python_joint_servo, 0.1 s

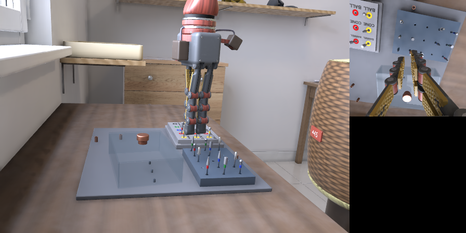R joints -17 21 34 98 -1 27 -9, 522 145 94, -1 -1 -100, -44 90 0, 13. Torso joints 254. Camera 546 726 251, 2 -97 -24, -100 -4 6
arm.servo_j([-0.288, 0.369, 0.602, 1.708, -0.013, 0.468, -0.152])
arm.gripper.move(0.013)
torso.move(0.254)

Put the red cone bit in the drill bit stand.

arm.servo_j([-0.382, 0.378, 0.601, 1.696, -0.001, 0.468, -0.069])
